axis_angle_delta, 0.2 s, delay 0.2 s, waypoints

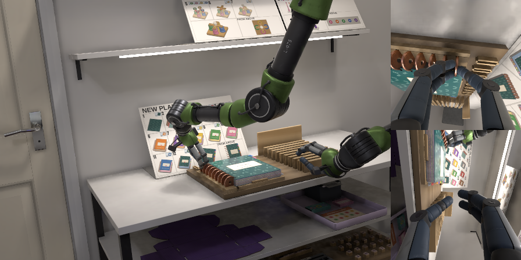R 268 139 902, 99 16 2, -4 18 98, 9, tips 0 -14 145, 12 12 147, -12 12 146. L 592 348 846, -8 -40 -91, 100 -7 -5, 3, tips 0 10 145, 12 -9 147, -12 -9 146. Base. Camera -792 1001 1295, 89 -41 -21, -43 -90 -8

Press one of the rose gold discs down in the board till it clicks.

right position: 0.1 0.1 0.0; rotation: -0.25 -0.95 0.18 0.8; gripper: 1.0; thumb: 0.0 0.0 0.0; index: 0.0 0.0 0.0; middle: 0.0 0.0 0.0
left position: -0.2 0.7 1.5; rotation: -0.68 -0.73 0.05 0.5; gripper: 0.0; thumb: 0.0 -0.3 -0.1; index: 0.0 0.2 -0.1; middle: 0.0 0.2 -0.1
base: 0.0 0.0 0.0
